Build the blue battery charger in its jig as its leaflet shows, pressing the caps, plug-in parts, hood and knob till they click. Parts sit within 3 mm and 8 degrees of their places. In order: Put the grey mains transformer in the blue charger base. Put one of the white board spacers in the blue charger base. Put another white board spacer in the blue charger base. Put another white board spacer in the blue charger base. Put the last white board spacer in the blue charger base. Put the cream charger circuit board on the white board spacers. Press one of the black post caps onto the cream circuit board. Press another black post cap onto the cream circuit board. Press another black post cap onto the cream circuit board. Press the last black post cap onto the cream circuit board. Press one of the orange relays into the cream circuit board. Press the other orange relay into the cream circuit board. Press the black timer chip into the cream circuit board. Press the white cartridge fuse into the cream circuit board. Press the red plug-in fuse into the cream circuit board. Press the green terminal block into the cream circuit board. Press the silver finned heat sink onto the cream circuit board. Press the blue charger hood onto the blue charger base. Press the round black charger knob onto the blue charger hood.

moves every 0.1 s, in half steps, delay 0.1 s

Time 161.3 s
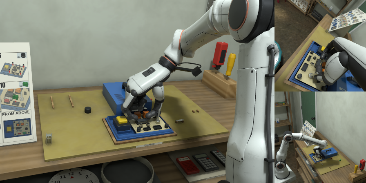C524 R519613447500600500406500465010t524546655i524592656m509562605r486557593l470555584e560513367

R514442503r500500496
R530438511t500498501i500499501m499500502r500500502l500499502
R558454522500502500500t500495501i500501501
R580478531499510502500t500498500i500498500m500501502r499501501l500500501
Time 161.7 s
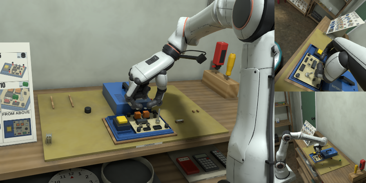C524 R523602449500600501406500465004t524549654i525588656m509561603r486557592l470555583e562512365

R578492530499528502500t500499500i500498500m500501502r500500501l500500501
R562498522499546502500t500502500m500500501l501500500
R547500516501554503500t500504499i500497499m500500497r500500497l501501497
R544500515503556503500t500501500i500499500m500501500r499500500l501500500
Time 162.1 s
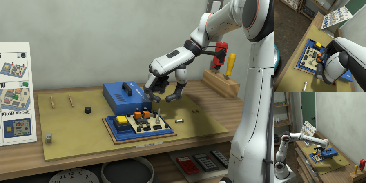C524 R539600455497600500400497495004t524549654i525586656m509561604r486557593l470556583e566511362

R543500512503556503500t500502499i500497499m500500499r500500499l500500499
R541502511504556501500t500498501i500500501m500500503r500500502l500500502
R538504512506556502500m500500502
R536508512506558502500
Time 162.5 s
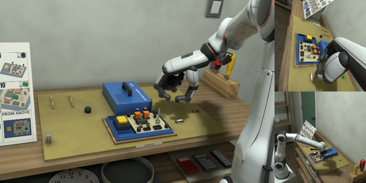C524 R548600458495600503407494536004t524549654i525586657m509561605r486557593l470556584e567509352

R535514509506556500500
R531520508506556500500
R526530506508558501500
R520538503509556499500
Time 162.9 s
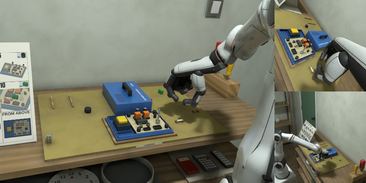C524 R554604461495600507427492568004t524548655i525586657m509562605r486557594l470556584e565508341

R510540502507550498500
R504538500505546498500
R501532498505536498500
R499526497505526498500
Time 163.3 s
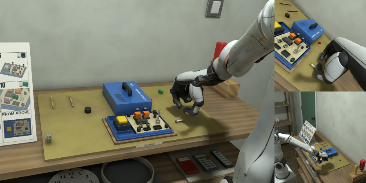C524 R557613461499599512458489590004t524548655i525586657m509562605r486557594l470556584e564508334

R499514497
R501504498503504499500
R500500500
R498500499
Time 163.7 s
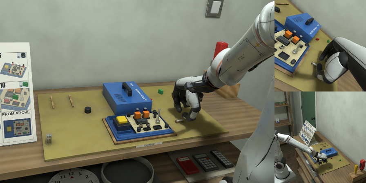C524 R557615461500599513463488592004t524548655i525586657m509562605r486557594l470556584e564508333

hold
R499504497500502500500
R497508497500504500500
R495510496500506500500
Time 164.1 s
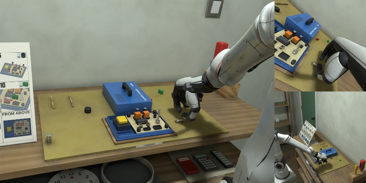C524 R556616461500599513464488593004t524548655i525586657m509562605r486557594l470556584e564508333

R495508496
R497510497500504500500
R499510497
R500512500500502500500
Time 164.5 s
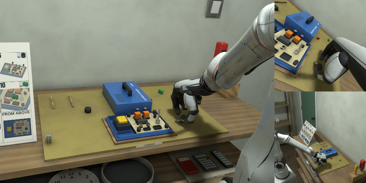C524 R555618461501599513468488594004t524548655i525586657m509562605r486557594l470556584e564508333

R500510500
R498510499
R500510500
R501508498
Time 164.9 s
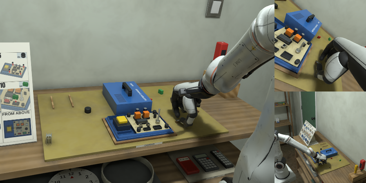C524 R555621461501599513468488594004t524548655i525586657m509562605r486557594l470556584e564508334

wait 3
R500500500
hold
hold
R499500502
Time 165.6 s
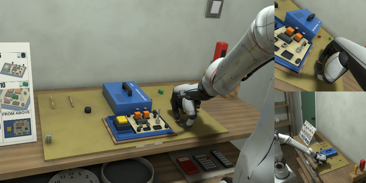C524 R555621461501599513468488594004t524548655i525586657m509562605r486557594l470556584e564508335

hold
hold
hold
Rt500504500i500496500
Rt500505500i501494500
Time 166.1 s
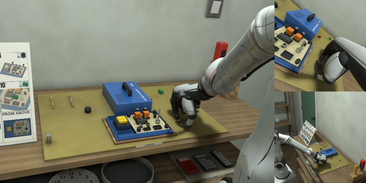C524 R555621461501599513468488594001t524550655i525584657m509562605r486557594l470556584e564508335

Rt500505500
Rt500503500i501494500
Rt500503500i500494500
Rt500498500i500494500
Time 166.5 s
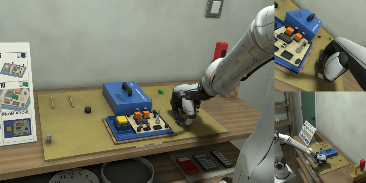C524 R555621461501599513468488594000t524554655i526577657m509562605r486557594l470556584e564508335

Rt500500499i500499498m500500499r500500499l500500499
Rt500502498i500499497m500500495r500500496l500500496
Rl501500496
Rt500504499i500497499m500500495r500500496l501501496
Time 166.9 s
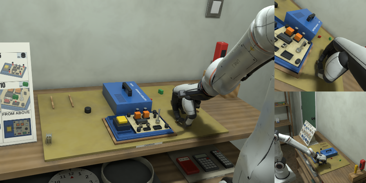C524 R555621461501599513468488594000t524554654i526576655m509562601r486557590l470556581e564508335

Rm500500496r500500496l501501497
R502498501m500500496r500501496l501501497
R503494499m500500496r500501496l500501497
R503486499t501503499m500500496r500501496l500501497
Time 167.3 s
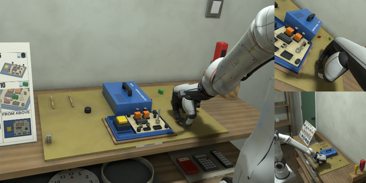C524 R556620461501599513468488594000t524555654i526575656m509562595r486558585l470558576e564508335

R501470498m500501496l500501497
R500454500r499502498
R498436499500498500500
R488426493
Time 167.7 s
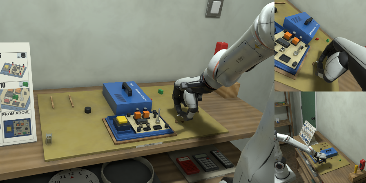C524 R555609461501599514467487594000t525555654i526575656m509563592r486559582l469558574e564508329

R463426479500498500500
R435442462
R418466451498496499500
R409488448
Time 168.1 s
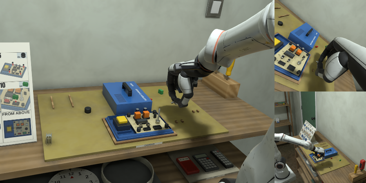C524 R543599453501599514466487593000t525555654i526575656m509563592r486559582l469558574e566510317

R409506448
R412520449499496502500
R432542459
R455558472
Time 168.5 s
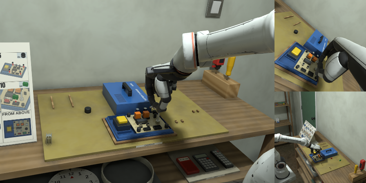C524 R524605443501599514464487593000t525555654i526575656m509563592r486559582l469558574e572511312

R477556487
R493542497499498502500
R498522499
hold
